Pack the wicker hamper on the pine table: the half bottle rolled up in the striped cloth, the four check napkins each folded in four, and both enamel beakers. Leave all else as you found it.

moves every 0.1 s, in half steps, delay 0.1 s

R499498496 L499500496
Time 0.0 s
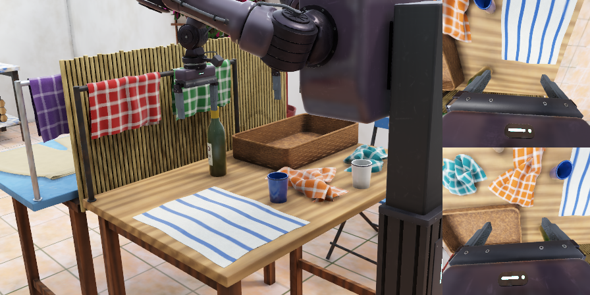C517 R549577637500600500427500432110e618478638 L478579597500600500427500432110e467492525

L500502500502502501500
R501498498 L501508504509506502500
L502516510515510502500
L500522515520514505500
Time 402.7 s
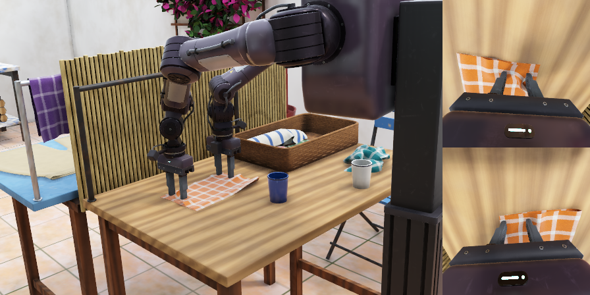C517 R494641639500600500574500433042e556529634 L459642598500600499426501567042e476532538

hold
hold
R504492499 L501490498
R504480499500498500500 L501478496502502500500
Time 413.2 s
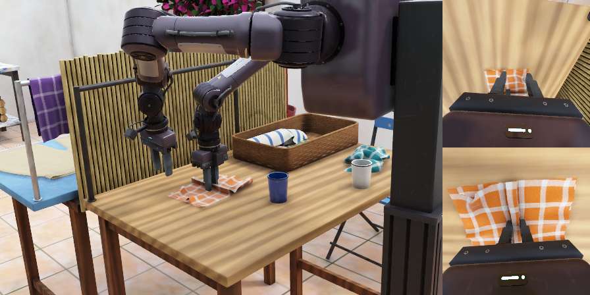C517 R484642611499600500569501572014e545529622 L452617586504599516432491573042e462514508

hold
hold
R507506502500498500493
hold
hold
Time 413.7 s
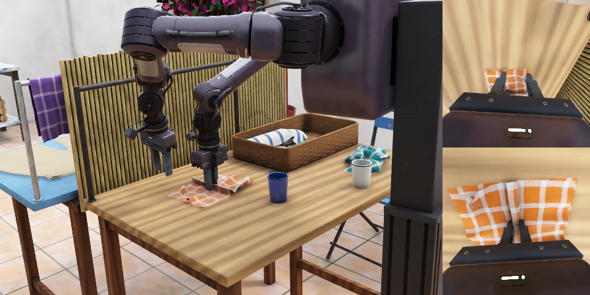C517 R484642611500600500569500573013e545529622 L452617586504599516432491573042e462514508

hold
R506506500500500500494
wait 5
R507502502501502498500
R507498502
hold
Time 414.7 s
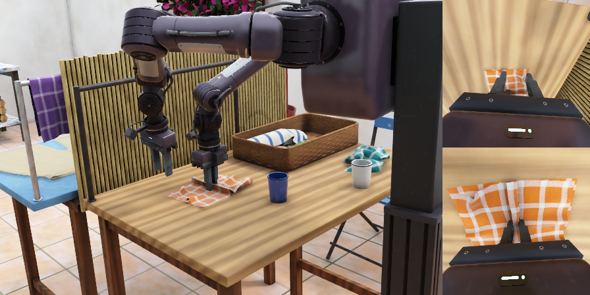C517 R484641611500600500569500572012e545529622 L452617586504599516432491573042e462514508

R504500499500500500515
R503500497
R500500494500500500524
R498500492
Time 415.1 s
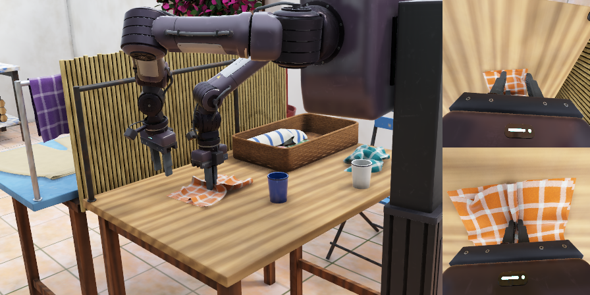C517 R484641611500600500569499572007e545529622 L452617586504599516432491573042e462514508

R499500494
R500498498
hold
hold
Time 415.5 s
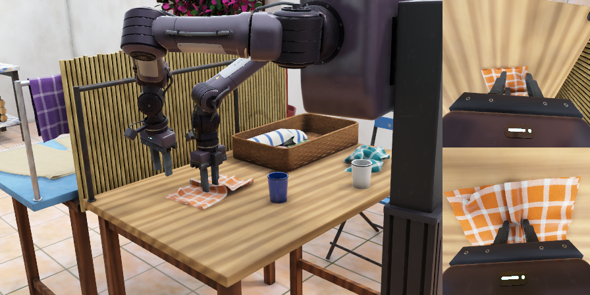C517 R483641610501600500569499572031e544530620 L452617586504599516432491573042e462514508

hold
R504500499
R504504499
R504506501
R504508501
hold
R504506499
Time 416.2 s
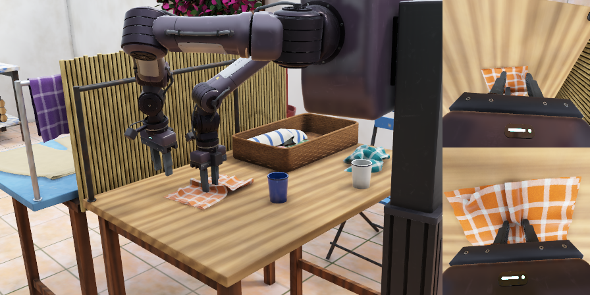C517 R483642610500600500569500572031e544530620 L452617586504599516432491573042e462514508

R504506499500500500490
R504506499500500500490
R504506499500500500490
hold
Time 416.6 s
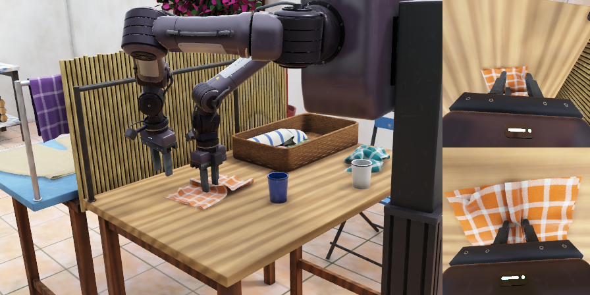C517 R483642610500600500569500572031e544530620 L452617586504599516432491573042e462514509

R504504501
R506504500500500500503
R506506500500500500496
hold
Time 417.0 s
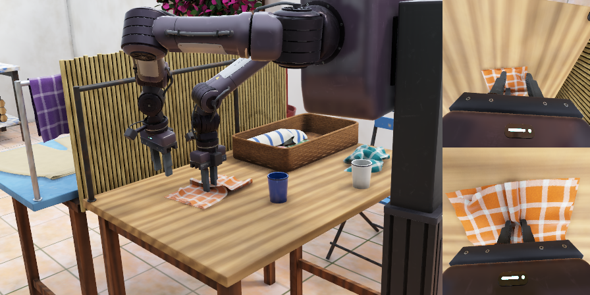C517 R483642610500600500569500572021e544530620 L452617586504599516432491573042e462514508

hold
hold
hold
hold
R504506499500500498492
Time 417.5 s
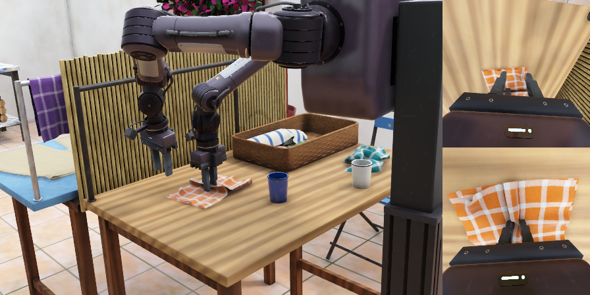C517 R483642610500600500569500572018e544530620 L452617586504599516432491573042e462514508

hold
R506506500
hold
R506506500500500500496
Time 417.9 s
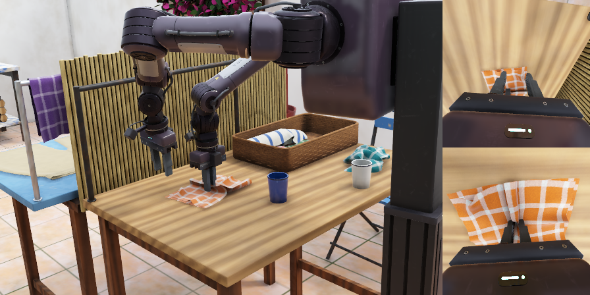C517 R483642610501600500569500572012e544530620 L452617586504599516432491573042e462514508

hold
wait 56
R506508500500500500504
R506506500
R506506500500500500495
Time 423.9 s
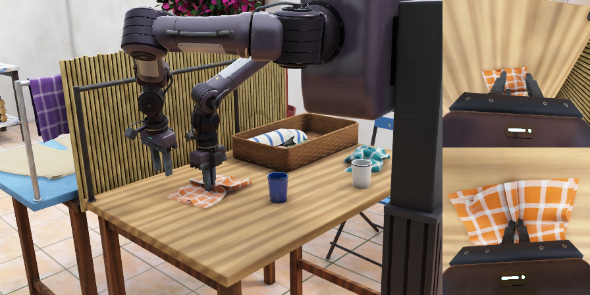C517 R483642610500600500569500572009e544530620 L452617586504599516432491573042e462514508

hold
R506506500500500498494
R506506500500500498494
R506506500500500500495
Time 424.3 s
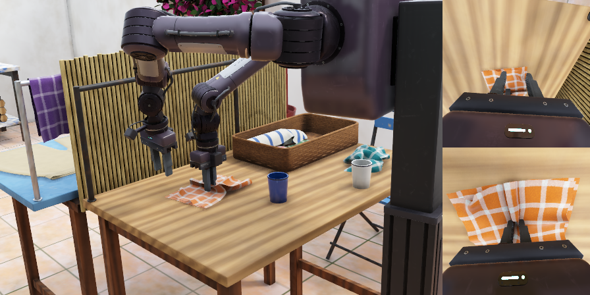C517 R483642610500600500569500572010e544530620 L452617586504599516432491573042e462514508

hold
hold
hold
R504508499500500500490
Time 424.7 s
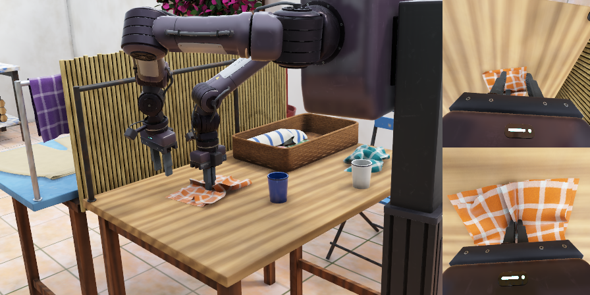C517 R483642610500600500569500572004e544530620 L452617586504599516432491573042e462514508

hold
R506506499
hold
hold
hold
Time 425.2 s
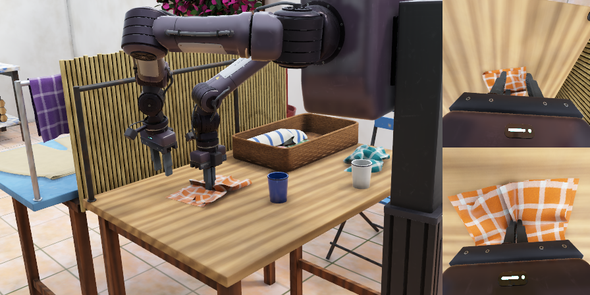C517 R483642610500600500570500572003e544530620 L452617586504599516432491573042e462514508

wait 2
R504502499
R504494499
R504482499
R504470501
R506466500
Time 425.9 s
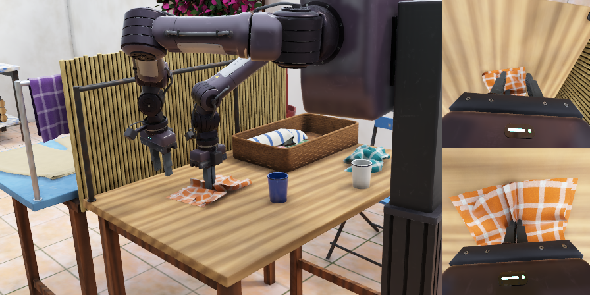C517 R483640610500600500569500572003e545529621 L451617586504599516432491573042e462514508

R506466499500498500500
R502466500
R502468500
R504468499
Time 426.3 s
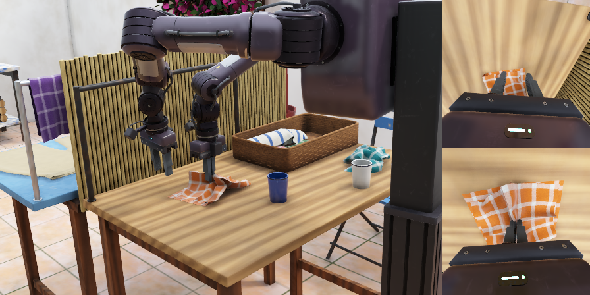C517 R483633610500600500569500573003e546524623 L452617586504599516432491573042e462514508

R504470499
R504474501
R504482501
hold
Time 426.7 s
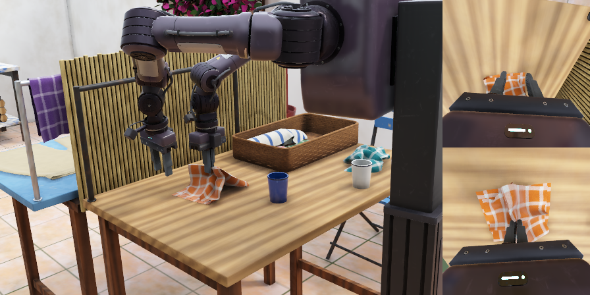C517 R483626610500600500569500573003e547520625 L452617586504599516432491573042e462514508

hold
hold
hold
R504488499
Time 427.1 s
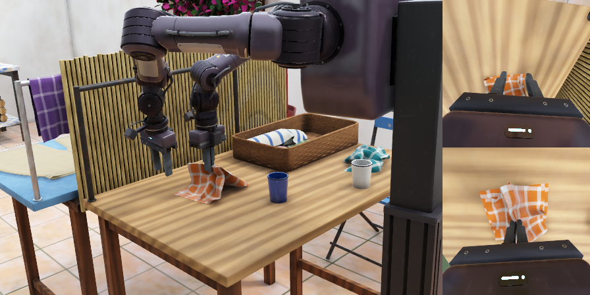C517 R483626610500600500569500573003e547519625 L452617586504599516432491573042e462514508

R504476499
R502462501
R504450501
R503444503
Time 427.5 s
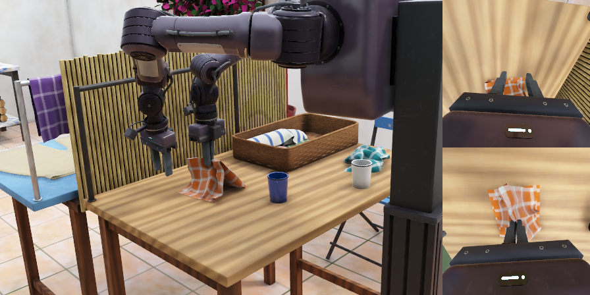C517 R483619610500600500569500573003e548517626 L452617586504599516432491573042e462514508

R505446503
R505446503500502500500
R506446507
R507448511500506502500
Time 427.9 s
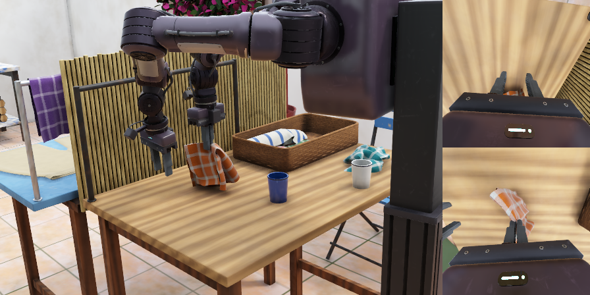C517 R483607611500600500569500572003e550510628 L452617586504599516432491573042e462514508

R512452513502508501500e512470505
R516454521503512503500
R519458526503516505500
R523462531503520505500
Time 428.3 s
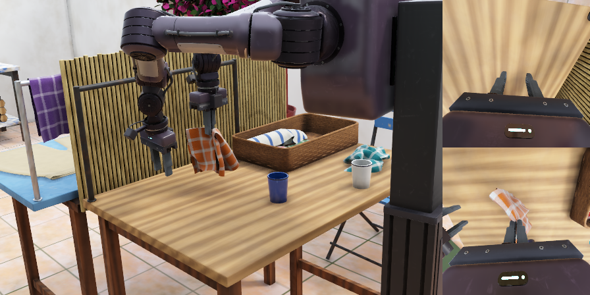C517 R485597615498600502575500566003e554503631 L452617586504599516432491573042e462514508

R523464533503522505500
R524464537504522507500
R524464537504522507500
R524466537506524507500e530476513
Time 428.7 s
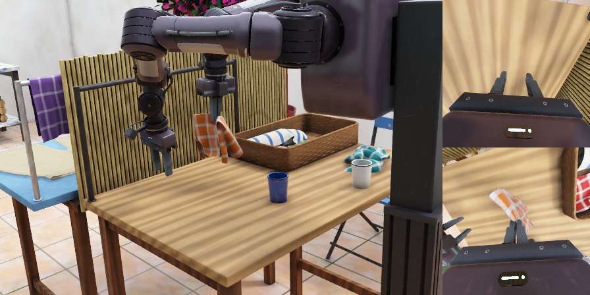C517 R490589622493600506585503553003e562499637 L452617586504599516432491573042e462514508

R526470537505524505500e529468507
R528472538503524505500e532478512
R529476540502524508500e536492518
R531484540500526508500e538502521
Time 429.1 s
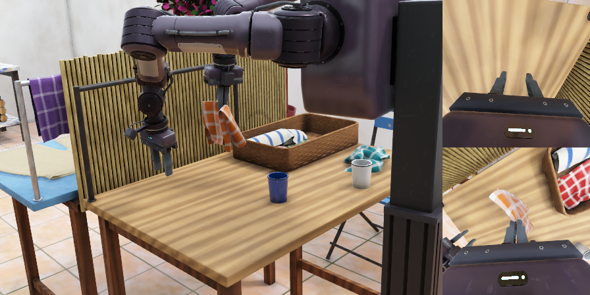C517 R496582631490599511593506537003e571493640 L452617586504599516432491573042e462514508

R533488541500528508500e538504519
R533492541500528506500e540504519
R535496540500528506500e540508519
R535496540500528508500e542508518
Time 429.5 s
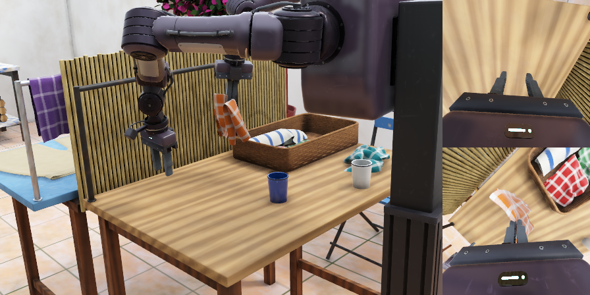C517 R503580641487598513598511516003e581493645 L452617586504599516432491573042e462514508

R536496542500528508500
R536496542498526509500
R536498542498528509500
R536498542500528508500
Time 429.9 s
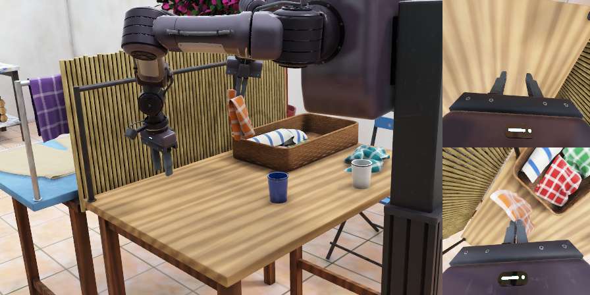C517 R510580650483597515598518495003e592495649 L452617586504599516432491573042e462514508

R536496542500528506500
R535496540498528507500
R533496541498528509500
R535498540500528508500
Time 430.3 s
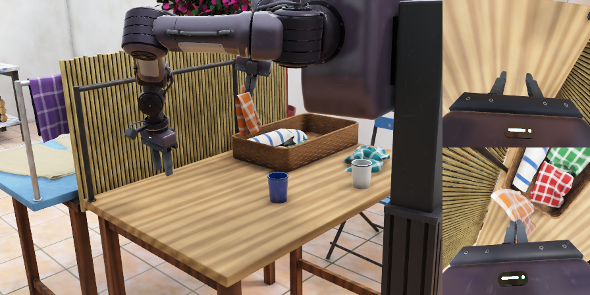C517 R518580660481596518593524473003e602498651 L452617586504599516432491573042e462514508

R535498540500528508500e533508502
R535498540500526508500e533506500
R533500539498526509500
R530506538500526508500
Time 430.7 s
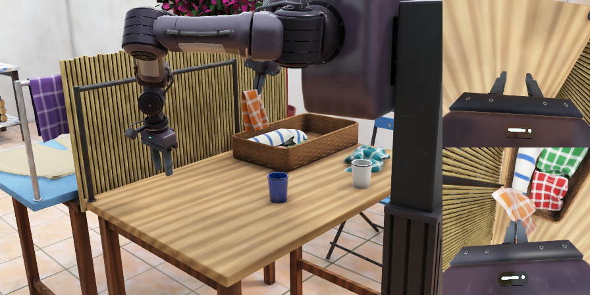C517 R525580670478595522584529455003e612500652 L452617586504599516432491573042e462514508

R530514538500524508500
R527520534501520510500
R527526532502520510500
R524530529502518510500
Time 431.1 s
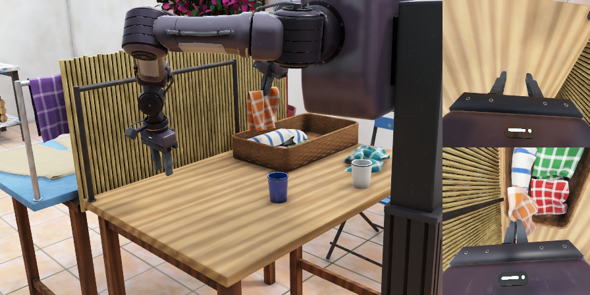C517 R532583678476594525572535441003e620504652 L452617586504599516432491573042e462514508

R521530526502516510500
R518526520502512508500
R512516513501508506500
R505506505
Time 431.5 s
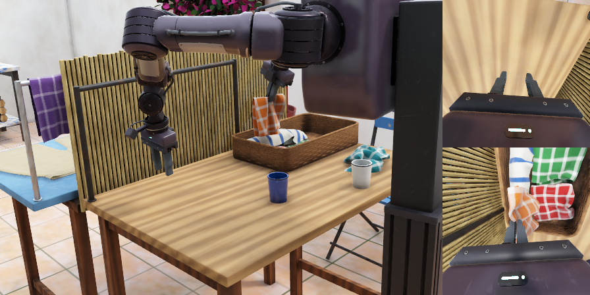C517 R536590684473592529563540434003e626509651 L452617586504599516432491573042e462514508

R501500498
hold
hold
hold
hold
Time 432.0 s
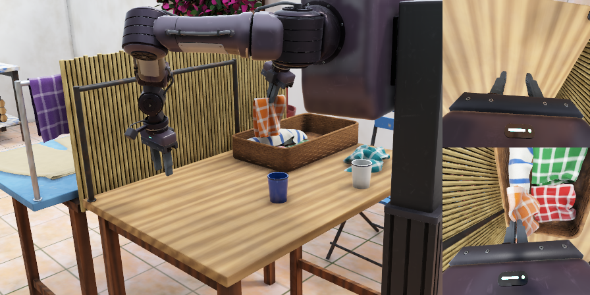C517 R536591685473591530562540433003e627510651 L452617586504599516432491573042e462514508

R499496496
R497496495
hold
hold
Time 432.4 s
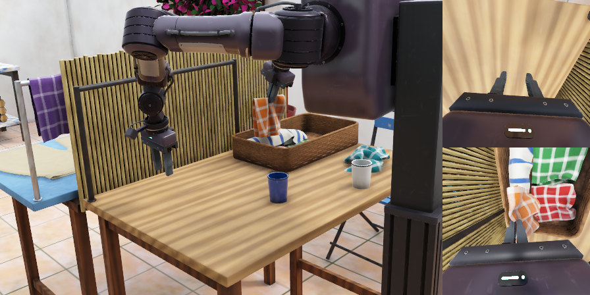C517 R536591684473591530562540433003e626510651 L452617586504599516432491573042e462514508

hold
hold
hold
hold
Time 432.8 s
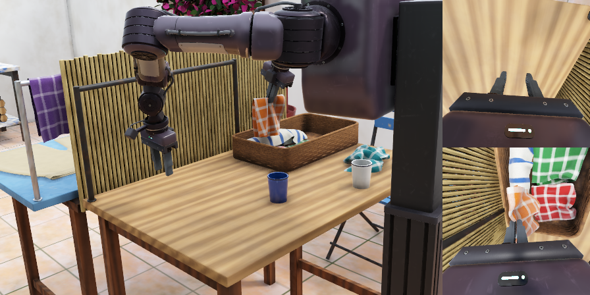C517 R536591684473592530562540433003e626510651 L452617586504599516432491573042e462514508

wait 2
R500504498
R498510499
R498518500
R497526503500500502500
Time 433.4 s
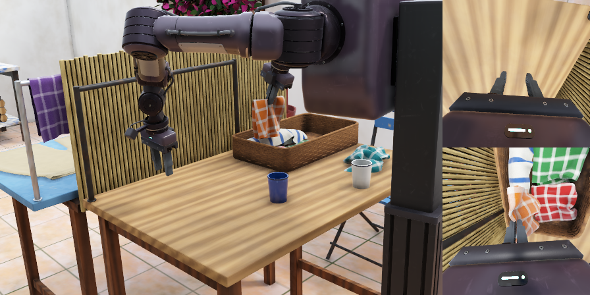C517 R535592685473591530562540433003e626510651 L452617586504599516432491573042e462514508

R497528503
R498528500
R501528498
R505526495
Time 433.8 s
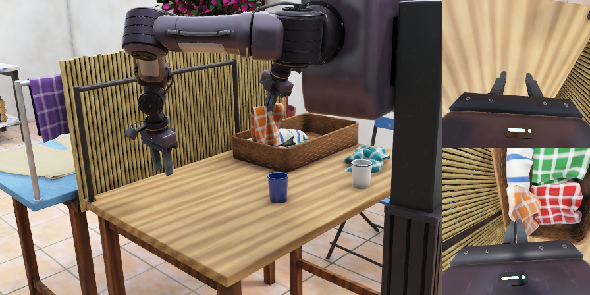C517 R535599686472591530562541433003e624512652 L452617586504599516432491573042e462514508

R508526490
R509526487
R511526487
R512524484498500500500
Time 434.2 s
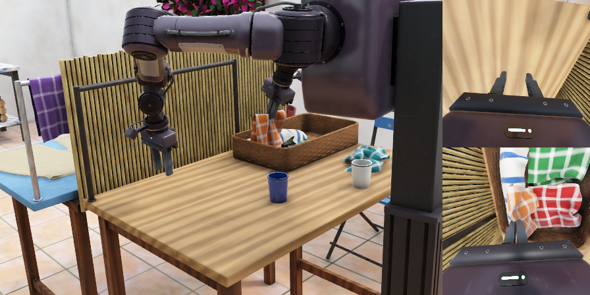C517 R536606684472591530562541433003e624514652 L452617586504599516432491573042e462514508

R514524482
R514522482498500499500
R516522481
R518520481498500499500
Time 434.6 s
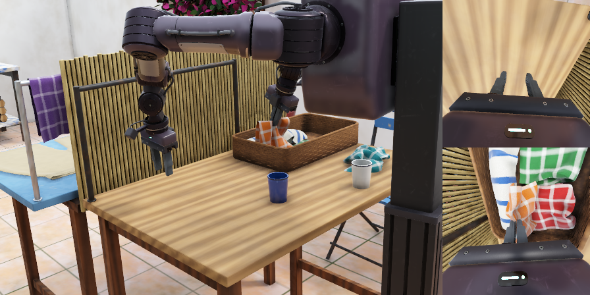C517 R539611681473592528562539432003e626516652 L452617586504599516432491573042e462514508

R517520479498500499500
R517520479497502497500
R517520479
R515520480500500498500
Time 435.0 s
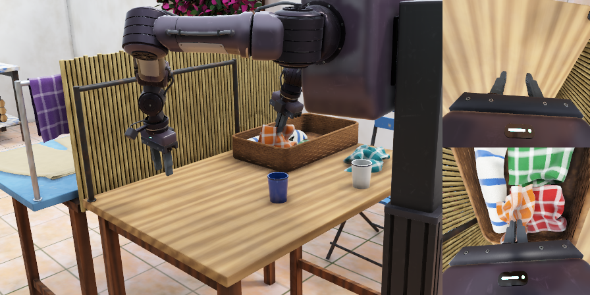C517 R543617677475593527563537431003e627517651 L452617586504599516432491573042e462514508

R517520479497500497500
R517520479
R517520479497500497500
R519520479495500495500
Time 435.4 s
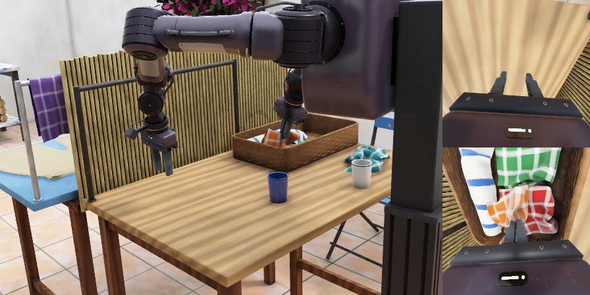C517 R547622673476594525563534431003e628519651 L452617586504599516432491573042e462514508

R519518479495500495500
R519518479495500495500
R519520479494500493500
R519520479492500494500
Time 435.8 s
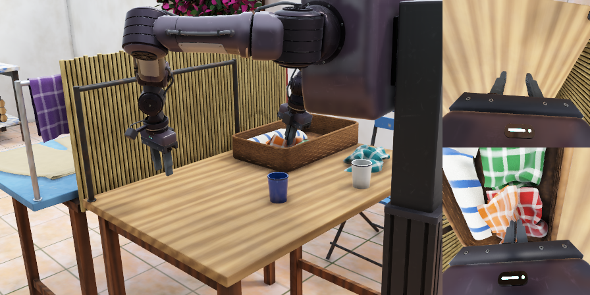C517 R551626669480596521565529429003e629520651 L452617586504599516432491573042e462514508

R517518479492500494500
R517516479494500493500
R514514482497500495500
R509508487497500497500
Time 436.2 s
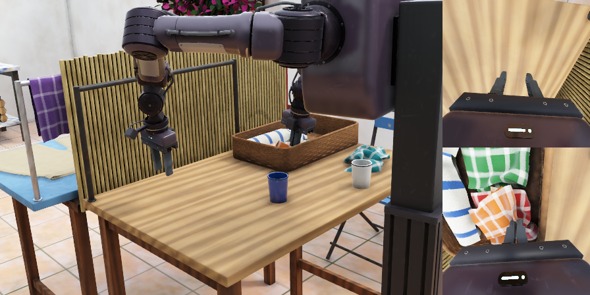C517 R555631664485598516566522428003e628521651 L452617586504599516432491573042e462514508

R504502493
hold
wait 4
R503502495498500499500
R505506495495500497510
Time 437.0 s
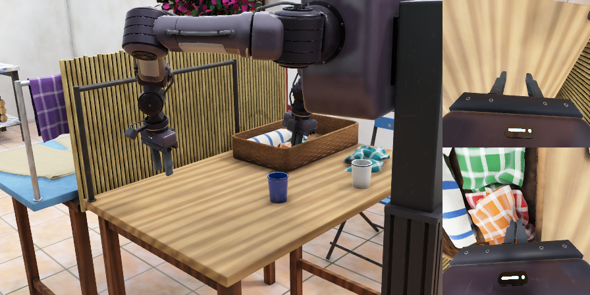C517 R555632663486598515566521428003e627521651 L452617586504599516432491573042e462514508

R505506495495500495504
R505504495494500493506
R503502495495500495500
R501498496497500497507
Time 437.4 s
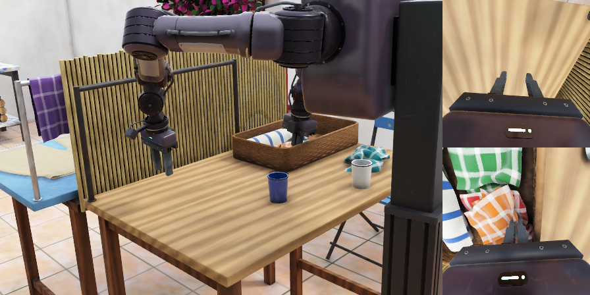C517 R556633663489599511567515427005e625521652 L452617586504599516432491573042e462514508

R501496498497500497500
R501494498497500497505
R501494498
R501490498500500498500
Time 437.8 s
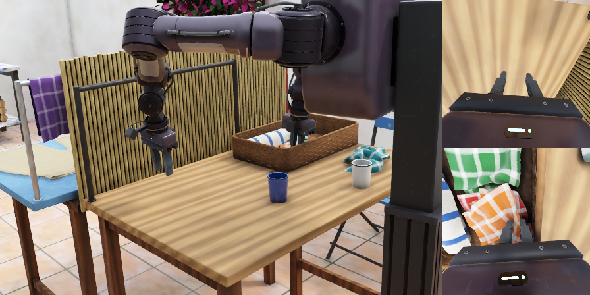C517 R556633663492599508567511427017e623521652 L452617586504599516432491573042e462514508

R501484498
R501480496498500499500
R501476496497500497500
R501474498497500497504
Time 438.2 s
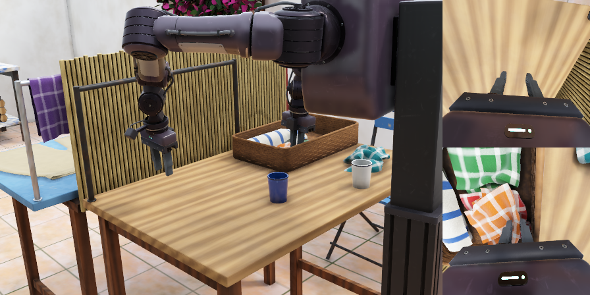C517 R556630662493600507568510427017e624520652 L452617586504599516432491573042e462514508

R500474498
R498474500500500500505
R498474500502500501500
R498474500502500501507
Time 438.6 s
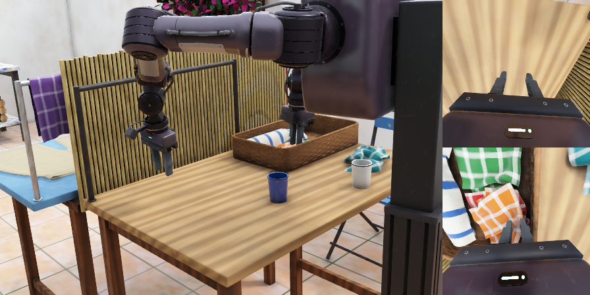C517 R556625663494600506568508427017e625519652 L452617586504599516432491573042e462514508

R498474500502500501500
R499474502502498501500
R499476504502496501500
R497476505502496501504
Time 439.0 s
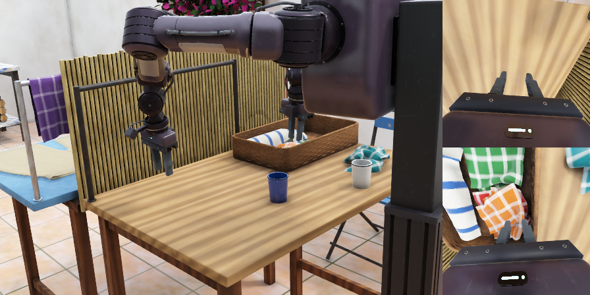C517 R556619663493599507568510427024e627518651 L452617586504599516432491573042e462514508

R496476507502494501500
R496476509502492501503
R496476509502492501500
R498476509502492500500
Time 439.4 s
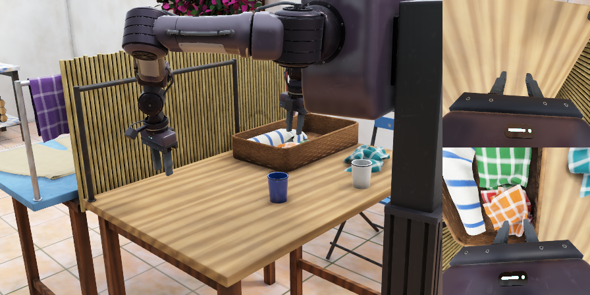C517 R555614666491599509571512431031e629517651 L452617586504599516432491573042e462514508

R498478509502490500500
R496478507502492501503
R497482505502494501500
R500488502502496500500
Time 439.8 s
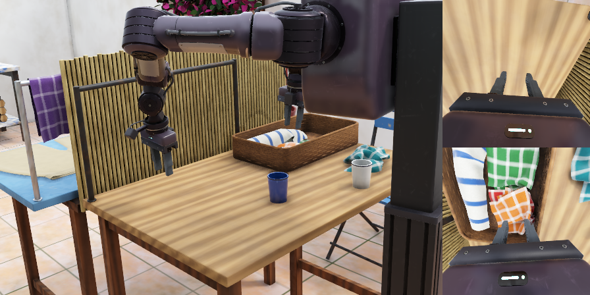C517 R554610668490599509575514436034e630516651 L452617586504599516432491573042e462514508

R500494500502498500500
R500496498
hold
hold
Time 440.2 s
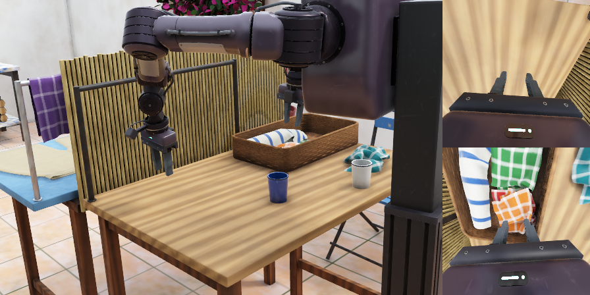C517 R554608669490599510577514438034e630515651 L452617586504599516432491573042e462514508

R500500498500494500500
R496502499500486498503e483490504
R493502498500478498500
R489502499501470498506
